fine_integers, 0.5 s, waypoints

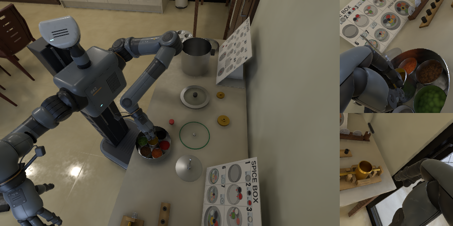R 355 -486 308, 0 0 -100, 83 -55 0, 96, tips 17 -13 122, 29 106 123, 6 107 125, -18 107 121. L 405 -70 80, 20 -6 -98, -94 28 -21, 0, tips 17 -42 121, 24 -56 124, 6 -56 123, -14 -43 56. Base. Camera 727 -327 898, -31 45 -84, 87 50 -5
35463,-48647,30815,-27626,-14864,-22,9600,1686,-1273,12193,2906,10598,12349,560,10700,12461,-1797,10680,12108,40462,-6989,8006,-17982,24060,-2550,0,1718,-4184,12089,2435,-5633,12374,560,-5578,12320,-1358,-4298,5588,0,0,0

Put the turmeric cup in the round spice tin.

35456,-48646,30817,-27625,-14863,-24,9600,1682,-1267,12195,2905,10593,12350,560,10697,12462,-1797,10676,12109,40564,-7069,5723,-18362,24374,-1696,0,2118,-7184,10489,2237,-3851,11556,560,-3702,11221,-1339,-4229,5586,7,0,2
